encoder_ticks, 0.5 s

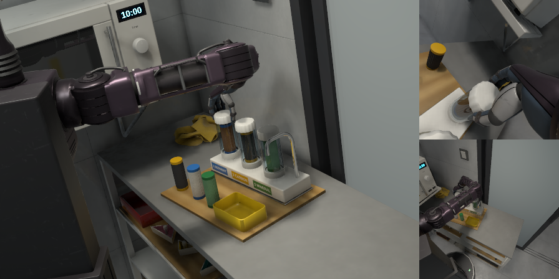R joints 92 78 -109 79 128 -54 -67, 464 -405 182, 0 -1 -100, 63 78 -1, 51, tips 14 8 105, 18 72 105, 3 71 105, -11 66 102, -23 67 92. Torso joints 707. Base. Camera -1150 -491 845, 91 8 -41, 0 -98 -18
3098,2931,809,2942,3510,1431,1288,51,14,8,105,18,72,105,3,71,105,-11,66,102,-23,67,92,707,0,0,2048

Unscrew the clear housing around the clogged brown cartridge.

3067,2805,820,2723,3612,1166,918,36,13,22,104,17,63,104,4,67,104,-11,66,102,-23,67,92,707,0,0,2048
